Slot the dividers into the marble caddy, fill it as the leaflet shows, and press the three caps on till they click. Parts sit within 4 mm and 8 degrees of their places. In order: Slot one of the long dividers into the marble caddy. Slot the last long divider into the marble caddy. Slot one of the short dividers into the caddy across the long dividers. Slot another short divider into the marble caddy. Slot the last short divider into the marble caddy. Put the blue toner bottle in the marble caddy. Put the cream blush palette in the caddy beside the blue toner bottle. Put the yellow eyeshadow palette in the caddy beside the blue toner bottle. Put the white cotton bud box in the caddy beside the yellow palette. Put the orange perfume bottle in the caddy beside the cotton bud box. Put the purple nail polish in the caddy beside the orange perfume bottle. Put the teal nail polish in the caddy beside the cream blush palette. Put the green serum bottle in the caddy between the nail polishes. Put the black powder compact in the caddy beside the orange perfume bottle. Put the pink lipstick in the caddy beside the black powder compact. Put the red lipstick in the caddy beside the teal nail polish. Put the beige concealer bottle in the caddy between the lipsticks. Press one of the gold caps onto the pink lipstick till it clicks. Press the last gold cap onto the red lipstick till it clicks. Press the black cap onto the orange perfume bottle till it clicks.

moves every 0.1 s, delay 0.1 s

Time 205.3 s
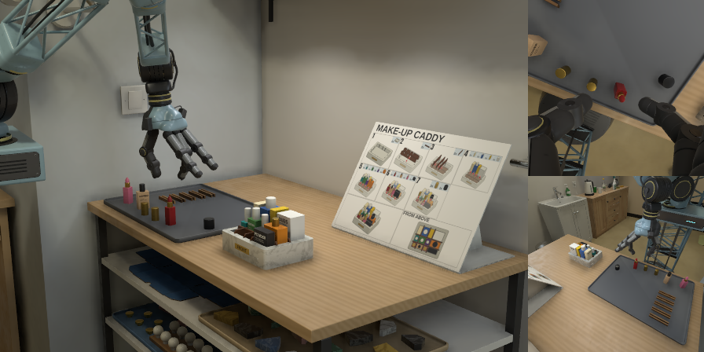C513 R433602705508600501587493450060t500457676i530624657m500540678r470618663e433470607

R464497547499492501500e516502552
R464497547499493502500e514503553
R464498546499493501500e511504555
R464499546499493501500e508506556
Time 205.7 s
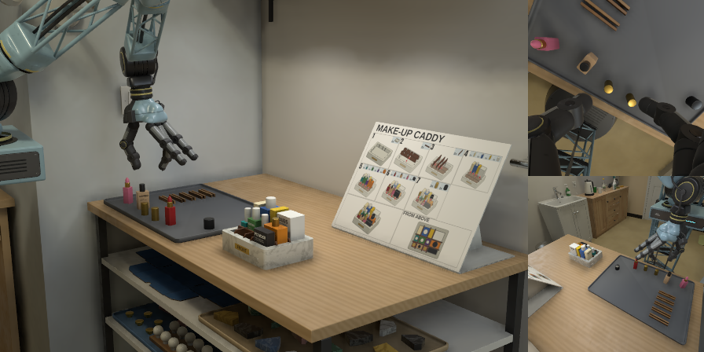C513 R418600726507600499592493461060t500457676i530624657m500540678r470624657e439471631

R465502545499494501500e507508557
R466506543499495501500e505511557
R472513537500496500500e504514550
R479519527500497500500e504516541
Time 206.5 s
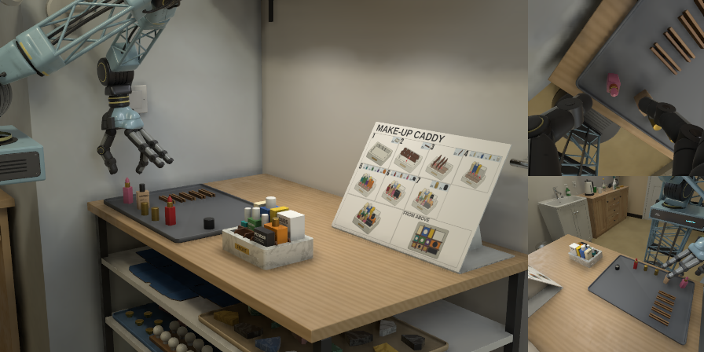C513 R400611749507600497595493470060t500457676i530624657m500540678r470624657e443480665

hold
R500500500
hold
R500502500500497500500t500504500m500496500
R500505500500493500500t500507500m500493500
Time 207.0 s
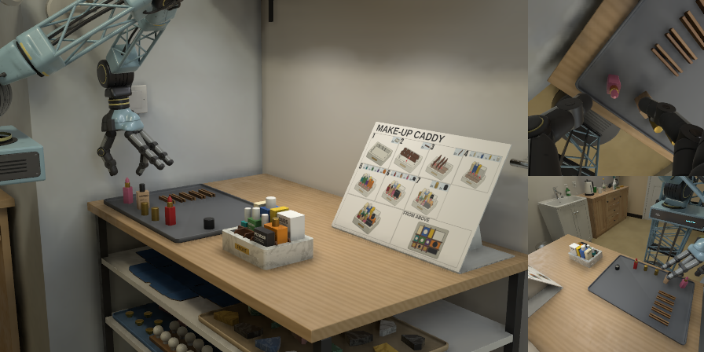C513 R400611749507600498595493471060t500457676i530624657m500540678r470624657e444481665

R500510500500493500500t500511500m500489500
R500515500t500512500m500488500e505511505
R500516500t500512500m500488500e506512506
R500515499t500501500m500498500
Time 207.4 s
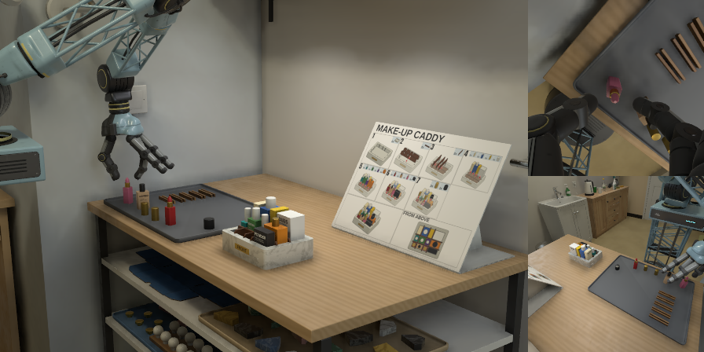C513 R400616749507600498597493478038t500467676i530624657m500529678r470624657e446485667

R500511500t500505499i500498501m500493498r500499501
R500507500t500501500i500500499m500499500r500500499
R500503500t500505500i500501499m500497500
Rm500499501
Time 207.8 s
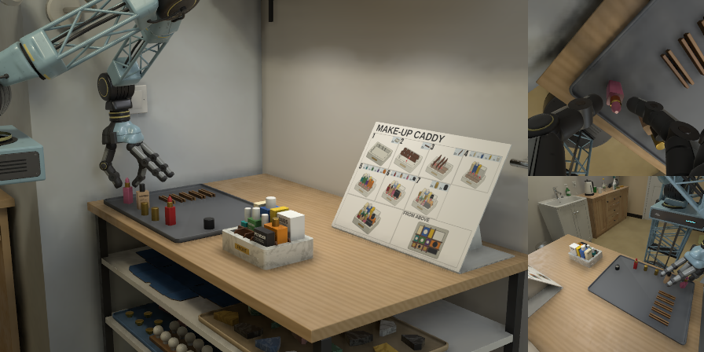C513 R400620749507600498597493478028t500472675i530624658m500524678r470622660e446486668

Rt500504499i500499501m500494498r500502498
R500500500t500499500i500500501m500501500r500504496
Rt500501500m500499500
Rt500499501i500501499m500503502r500505495
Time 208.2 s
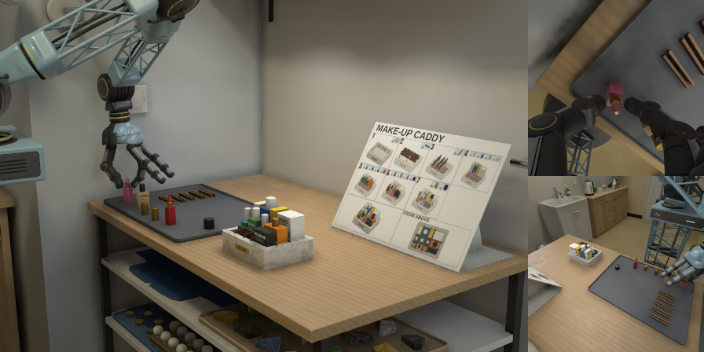C513 R400620749507600499597493478024t500474675i530625657m500522677r470619662e446486668

Rt500503501m500498501
Rt500504500m500496500
Rt500505500m500494500
Rt500505500m500495500
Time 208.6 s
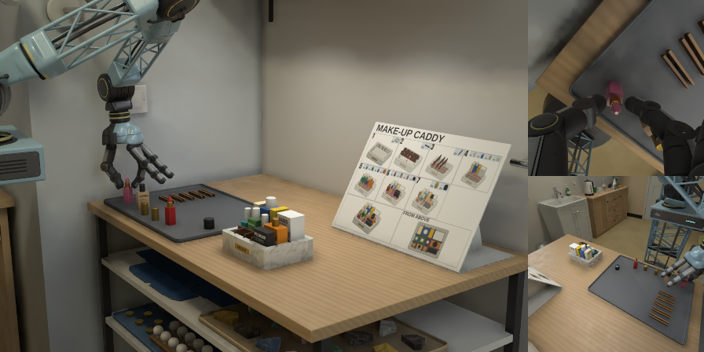C513 R400620749507600499597493478018t500477676i530621660m500519678r470619662e446486668

Rt500505500m500495500
Rt500505500m500495500
Rt500501499m500498499
Rt500504498i500502498m500493497r500504497
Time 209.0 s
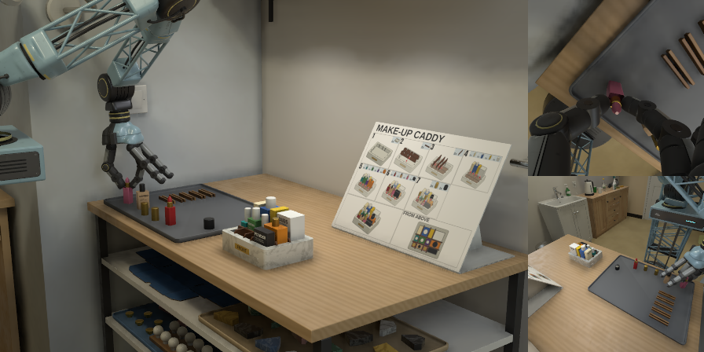C513 R400620749507600499597493478013t500480676i530621660m500516679r470619662e446486668

Ri500499501m500492496r500501499
Rt500506498i500497502m500492497r500499501
Ri500497502r500496503
Rt500506498i500496503m500491497r500494505
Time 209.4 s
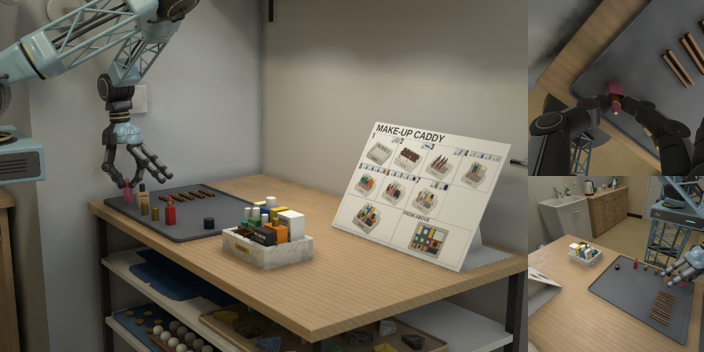C513 R400620749507600499597493478011t500481676i530618662m500515678r470620661e446486668

Rt500506498i500492506m500490497
Rt500507498m500489496r500493505
R500494500t500508497i500492505m500488495r500495503
R500486500i500493504m500487495r500496503
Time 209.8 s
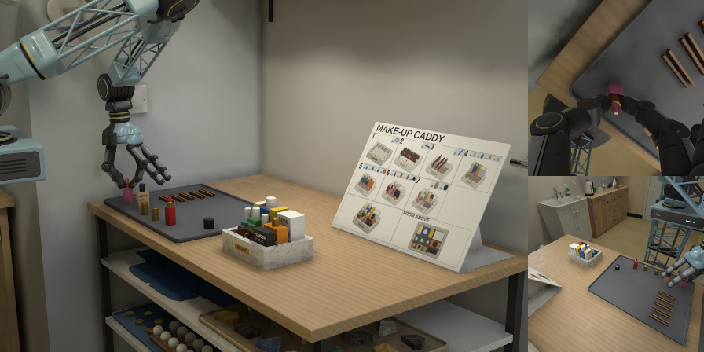C513 R400619749507600499597493478010t500481676i530610669m500515678r470611668e446486668

R500475499i500493504r500494504e495487488
R501466497500501500500t500508497i500492505r500493505e493482481
R509461488500502500500i500492504r500497502e492477469
R519460476499504500500e491474454
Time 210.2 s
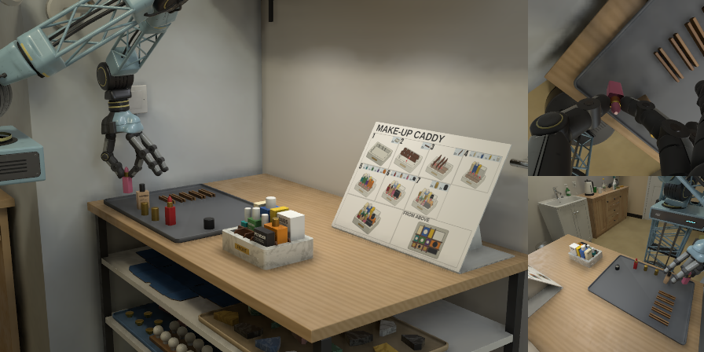C513 R401608748507600499597493477010t500481676i530602673m500514678r470606671e443477659

R527468465499504501500e492478445
R531480460500504501500i500496501r500502498e493485442
R535489457500505500500e493491442
R537495454499506500500e492495443
